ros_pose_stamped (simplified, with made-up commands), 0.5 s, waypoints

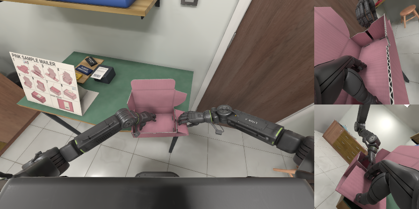R 395 -147 832, 3 47 -88, 4 88 47, 44, tips 13 11 104, 17 68 105, 4 68 105, -10 68 102, -23 70 92. L 416 52 792, 2 -2 -100, -59 81 -3, 81, tips 12 12 102, 18 -87 105, 3 -89 104, -11 -90 102, -24 -88 86. Base. Head 0 56. Camera 120 -1 1438, 56 0 -83, 0 -100 0
right_pose: {position: {x: 0.3952, y: -0.1469, z: 0.8322}, orientation: {x: 0.023, y: 0.970, z: 0.243, w: 0.010}}
right_gripper: {position: 0.0443}
right_thumb: {thumb_x: 0.0129, thumb_y: 0.0109, thumb_z: 0.1044}
right_index: {index_x: 0.0172, index_y: 0.0675, index_z: 0.1053}
right_middle: {middle_x: 0.0036, middle_y: 0.0679, middle_z: 0.1049}
right_ring: {ring_x: -0.0101, ring_y: 0.0682, ring_z: 0.1021}
right_little: {little_x: -0.0232, little_y: 0.0696, little_z: 0.0919}
left_pose: {position: {x: 0.4159, y: 0.0521, z: 0.7917}, orientation: {x: -0.310, y: 0.951, z: -0.012, w: 0.007}}
left_gripper: {position: 0.0806}
left_thumb: {thumb_x: 0.0124, thumb_y: 0.0118, thumb_z: 0.1025}
left_index: {index_x: 0.0175, index_y: -0.0867, index_z: 0.1050}
left_middle: {middle_x: 0.0029, middle_y: -0.0885, middle_z: 0.1036}
left_ring: {ring_x: -0.0108, ring_y: -0.0903, ring_z: 0.1024}
left_little: {little_x: -0.0235, little_y: -0.0878, little_z: 0.0858}
base: {forward: 0.0000, left: 0.0000, turn_left: 0.000}
head: {pan: 0.001, tilt: 0.980}

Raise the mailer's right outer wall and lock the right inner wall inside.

right_pose: {position: {x: 0.3872, y: -0.1609, z: 0.8282}, orientation: {x: 0.024, y: 0.952, z: 0.304, w: 0.007}}
right_gripper: {position: 0.0436}
right_thumb: {thumb_x: 0.0130, thumb_y: 0.0108, thumb_z: 0.1044}
right_index: {index_x: 0.0182, index_y: 0.0675, index_z: 0.1053}
right_middle: {middle_x: 0.0036, middle_y: 0.0680, middle_z: 0.1054}
right_ring: {ring_x: -0.0101, ring_y: 0.0680, ring_z: 0.1020}
right_little: {little_x: -0.0232, little_y: 0.0709, little_z: 0.0916}
left_pose: {position: {x: 0.4138, y: 0.0541, z: 0.7817}, orientation: {x: -0.310, y: 0.951, z: -0.005, w: 0.000}}
left_thumb: {thumb_x: 0.0124, thumb_y: 0.0090, thumb_z: 0.1038}
left_index: {index_x: 0.0177, index_y: -0.0878, index_z: 0.1046}
left_middle: {middle_x: 0.0030, middle_y: -0.0891, middle_z: 0.1051}
left_ring: {ring_x: -0.0107, ring_y: -0.0897, ring_z: 0.1023}
left_little: {little_x: -0.0238, little_y: -0.0875, little_z: 0.0855}
base: {forward: 0.0003, left: 0.0000, turn_left: 0.001}
head: {pan: -0.012, tilt: 0.977}
